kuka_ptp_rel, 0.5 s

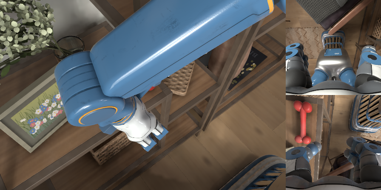R joints 22 21 -8 94 -28 74 -110, 352 -455 569, -34 -6 -94, -7 100 -4, 49, tips 0 -36 116, 15 35 117, -15 35 117. L joints -49 32 -23 81 -6 78 119, 447 -18 710, 0 0 -100, 0 -100 0, 115, tips 0 72 116, 15 -71 117, -15 -71 117. Torso joints 26. Camera 459 -276 1025, -28 -42 -86, -81 59 -2

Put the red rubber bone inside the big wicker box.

R: PTP_REL {A1 -2.14, A2 4.00, A3 -8.98, A4 -2.78, A5 6.03, A6 -0.93, A7 -6.98}
R: GRIP(46.0)
R: SET_thumb({thumb_x 0.0, thumb_y -0.4, thumb_z -0.2})
R: SET_index({index_x 0.0, index_y -0.3, index_z -0.6})
R: SET_middle({middle_x 0.0, middle_y -0.3, middle_z -0.6})
L: PTP_REL {A1 -0.01, A2 -0.01, A3 0.00, A4 0.21, A5 -0.01, A6 -0.19, A7 0.03}
SET_torso({t1 1.0})
